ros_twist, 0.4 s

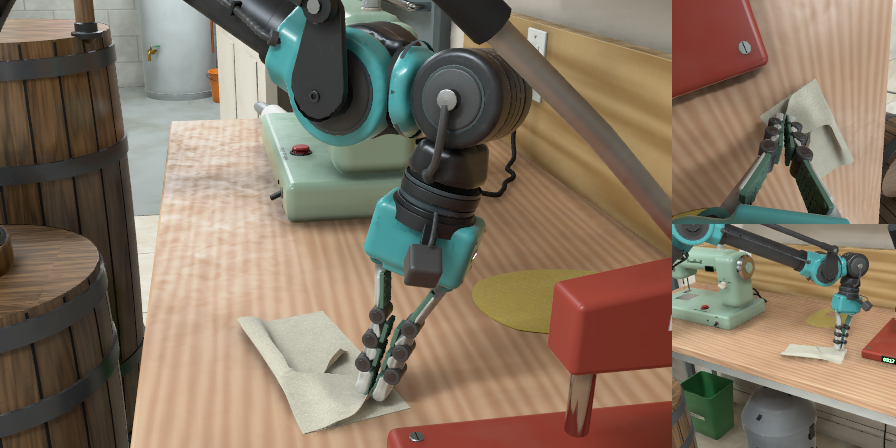R 713 480 27, -7 -25 -97, -50 -83 25, 2. Camera 1287 344 392, -92 16 -36, 17 99 0

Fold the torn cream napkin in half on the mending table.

twist: {linear: {x: -0.003, y: -0.002, z: 0.018}, angular: {x: 0.25, y: -0.07, z: -0.01}}
gripper: {position: 0.042}
